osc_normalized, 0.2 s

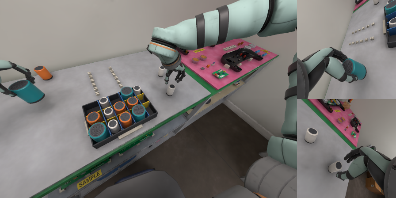R 506 -249 112, 0 1 -100, 15 -99 -1, 42, tips 13 12 105, 18 67 105, 3 67 105. L 547 286 148, 0 1 -100, -88 47 0, 47, tips 13 -7 105, 17 -66 105, 4 -67 105. Base. Head -17 38. Camera 218 -25 412, 56 -23 -79, -28 -96 8

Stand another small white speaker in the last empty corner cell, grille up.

[0.016, -0.082, -0.006, -0.009, -0.002, -0.080, -0.05, 0.000, 0.000, 0.000, 0.000, 0.000, 0.000, 0.000, 0.000, 0.000, -0.102, -0.269, -0.003, -0.003, -0.004, -0.019, 0.20, 0.000, 0.000, 0.000, 0.000, 0.000, 0.000, 0.000, 0.000, 0.000, 0.000, 0.000, 0.000, 0.000, 0.000]
